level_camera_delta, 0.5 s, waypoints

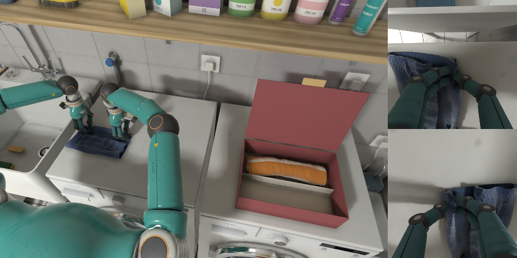R -301 817 663, 0 100 -2, -27 -2 -96, 5, tips 0 -11 146, 12 10 146, -12 11 146. L -472 817 703, -1 100 -2, 27 2 96, 5, tips 0 11 146, 12 -12 146, -12 -11 146. Base. Camera 835, 0 76 65, 100 0 0

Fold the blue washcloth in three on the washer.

R499504499500500500495t500502499i500498500m500492501 L499504499500500500495t500497500i500504501m500507501 B500500500
